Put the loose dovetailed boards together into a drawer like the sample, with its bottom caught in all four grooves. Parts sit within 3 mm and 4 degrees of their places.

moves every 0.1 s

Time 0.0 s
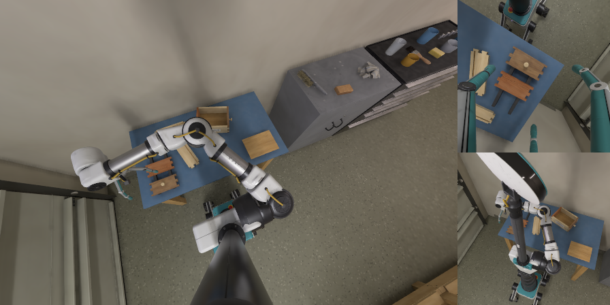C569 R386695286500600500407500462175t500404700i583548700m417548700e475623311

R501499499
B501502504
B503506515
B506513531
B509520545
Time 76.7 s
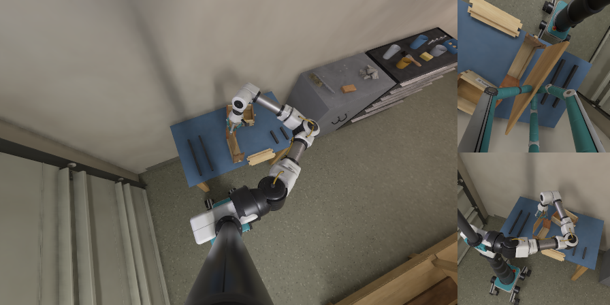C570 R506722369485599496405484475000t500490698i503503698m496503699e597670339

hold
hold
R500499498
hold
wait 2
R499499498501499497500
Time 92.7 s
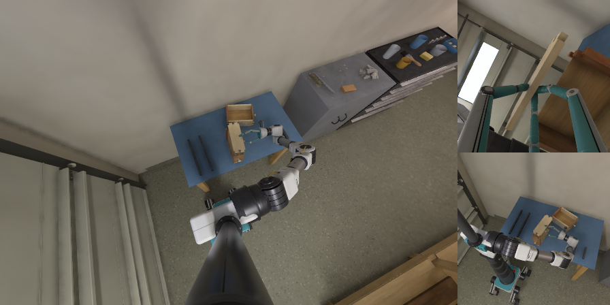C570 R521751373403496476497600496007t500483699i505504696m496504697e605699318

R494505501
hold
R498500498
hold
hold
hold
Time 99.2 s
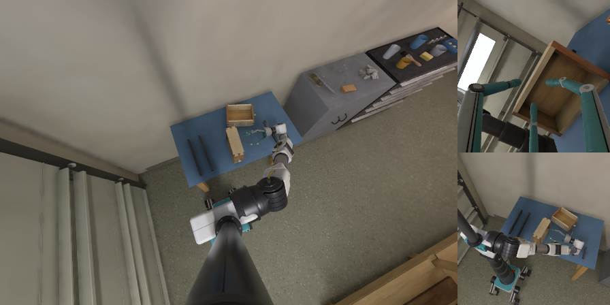C570 R535765378405498470499600498060t500463699i531518699m469518699e580712328

R500496495
hold
hold
hold
hold
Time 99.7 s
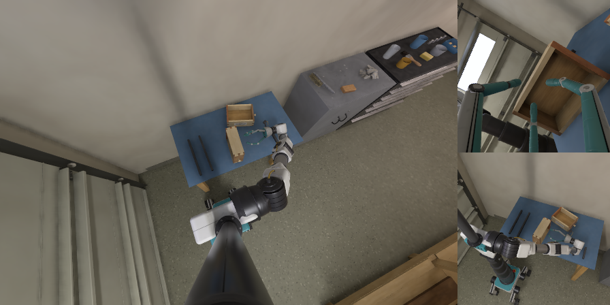C570 R535765378404498471499600498060t500463699i531518699m469518699e580712328

hold
hold
hold
hold
hold
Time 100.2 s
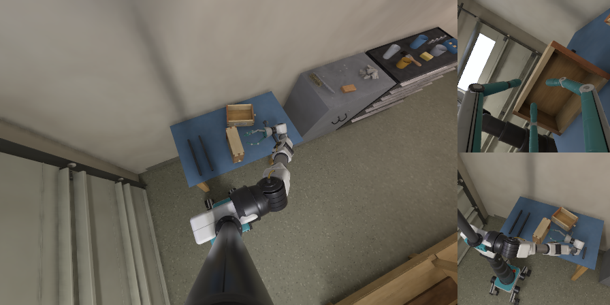C570 R535765378404498470499600498060t500463699i531518699m469518699e580712328

hold
hold
hold
hold
hold
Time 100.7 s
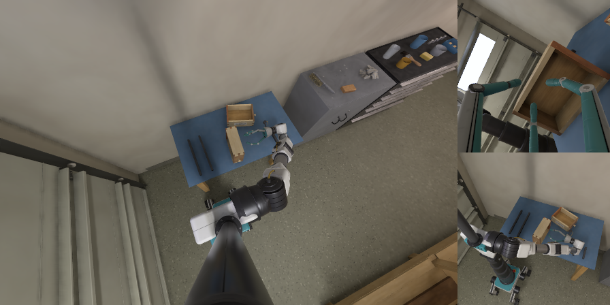C570 R535765378404498470499600498060t500463699i531518699m469518699e580712328

done
